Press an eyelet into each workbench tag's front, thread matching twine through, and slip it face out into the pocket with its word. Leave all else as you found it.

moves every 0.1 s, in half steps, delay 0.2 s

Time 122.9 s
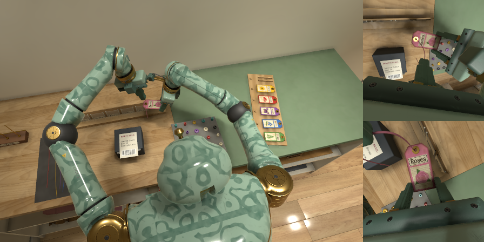C560 R483702390468595501503500600049e562683368 L467683383534594499594466497000e414648322

R497522499500500539500e533584476 L499548509500500489500
R495522498500500539500e529588469 L500534506
R495518498501500534500 L500522504
R496510500502502521500
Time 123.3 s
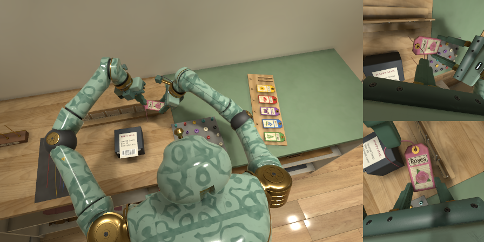C560 R483706390446584501503500600049e569698364 L467693385543590498590457497000e411657322

L500502500
R499498498500500500500
hold
hold
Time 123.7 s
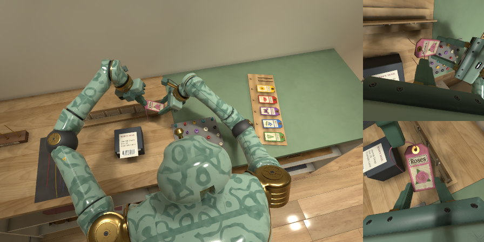C560 R482708391438579503504500600049e571703362 L467694385543590499590457497000e411658322

hold
hold
hold
hold
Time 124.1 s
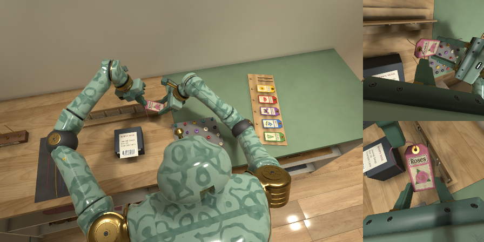C560 R482708390439579502504500600049e570703362 L467694385543590498590457497000e411658322

hold
L499500498500500500526
hold
hold
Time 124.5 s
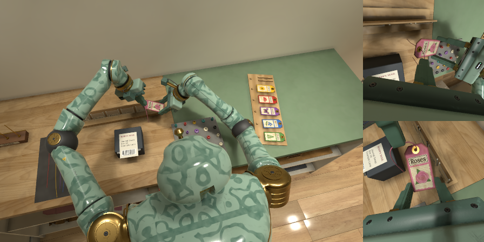C560 R482708390439579502504500600049e570703362 L467694385543590498590457497000e411658322

L502498499
hold
hold
hold
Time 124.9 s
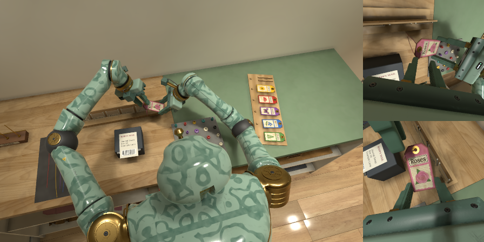C560 R482708390439579502504500600049e570703362 L467694385543590498590457497026e411658322

R500500500501500502500 L495486498
R500502500500500506500 L485468500500500500497
R497502499500500511500 L480468508500500489500
R495502498501500514500 L483488517500500472500
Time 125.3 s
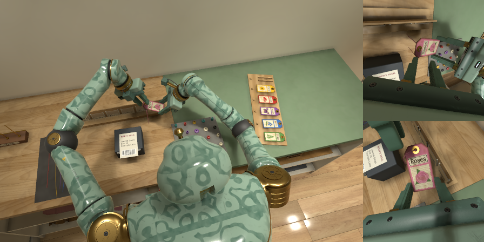C560 R482708391438578502504500600049e570703362 L466693385543590498590457497026e411657322

R493500499501500519500 L486506525500500461500
R494496500500500522500 L488510529498500458500
R496490500500500522500 L492506529499500460500
R495488498501500519500 L493504526499500460497
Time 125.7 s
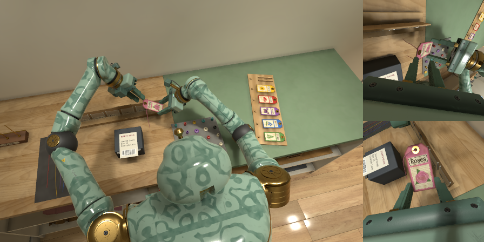C560 R481708391428569502504500600049e572710358 L462691390563577497577437497023e410662322

R495486498501500514500 L494500522501500465500
R497486499500500511500 L493496516500498474500
R499486498500500506500 L506498509500498485500
R499488498 L520506503500500494500
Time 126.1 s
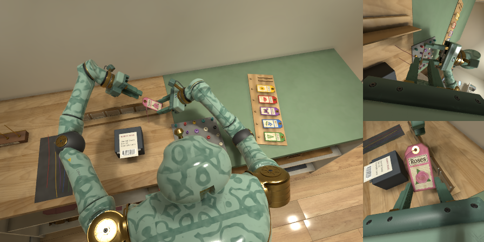C560 R480706391421561503504500600049e573713355 L461691395580559497559420498020e414668325

L530514499
L532518498
R501498497 L527516498
L521512498
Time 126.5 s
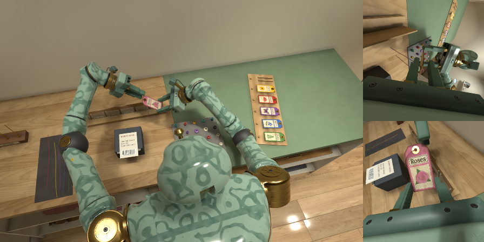C560 R480704391420560503504500600049e573713356 L466694396582557497557418498020e415671325

L512506497
L506502498500500500480
hold
hold
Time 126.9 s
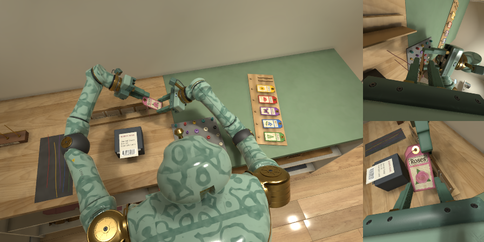C560 R480704391420560503504500600049e573713356 L469696395582557497557418498019e415672325

hold
hold
hold
hold
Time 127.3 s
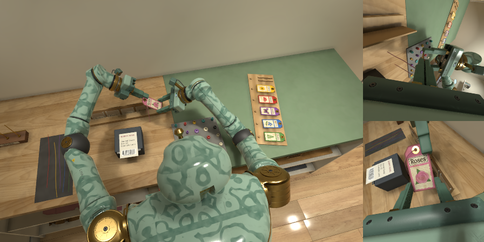C560 R480704391420560503504500600049e573713356 L469696395582557497557418498001e415672325

hold
hold
hold
hold
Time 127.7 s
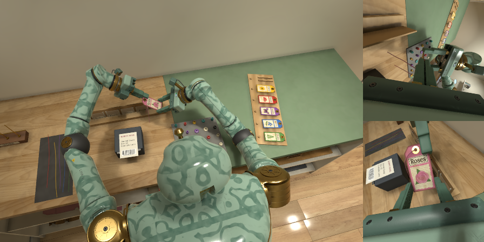C560 R480704391420560503504500600049e573713356 L469696395582557497557418498001e415672325

hold
hold
hold
hold
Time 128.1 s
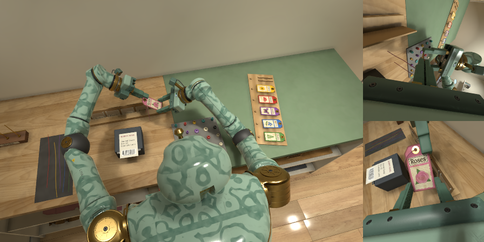C560 R480704391420560503504500600049e573713356 L469696395582557497557418498001e415672325

hold
R500498500500500500519
hold
hold
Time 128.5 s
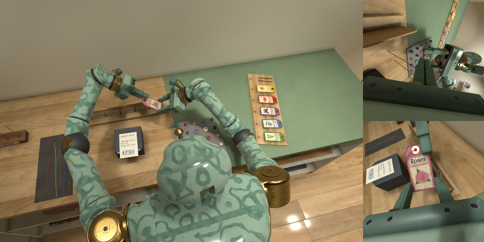C560 R480704391420560503504500600054e573713356 L469696395582557497557418498001e415672325

hold
R503496497
R512490497
R523482497
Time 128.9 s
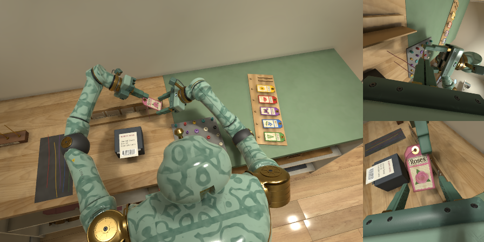C560 R480704391420560503504500600068e573713356 L469696395582557497557418498001e415672325

R534474499
R542474498504496499500e528490506 L499498498501502502500
R549488500512484493500e528488506 L489496494505508507500
R557506503524470484500 L474494489511518511500
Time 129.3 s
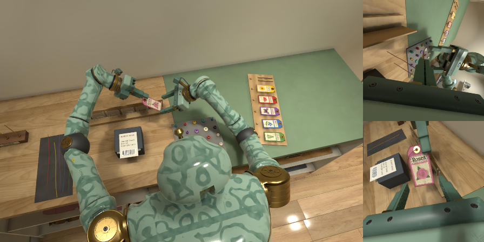C560 R486700390420560503503499600068e578711357 L468696395582557497557418498001e415672326

R577516508536456477500 L459492484516528517500
R595522511545446471497 L449492480519534525500
R606522511548442468500 L438488475522540528500
R608522513549440467500e551470503 L431488474523544530500
